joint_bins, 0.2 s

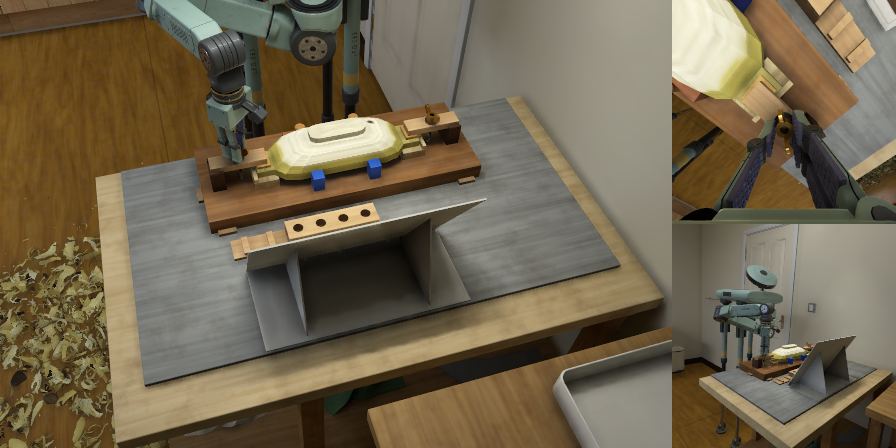R joints 108 108 -68 122 -63 98 -25, 498 -246 141, 0 0 -100, 69 -72 0, 20. Torso joints 580. Base. Camera 1520 -328 1120, -60 18 -78, 28 96 1

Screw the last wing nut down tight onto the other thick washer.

130 135 124 128 131 122 201 24 129 128 128 128
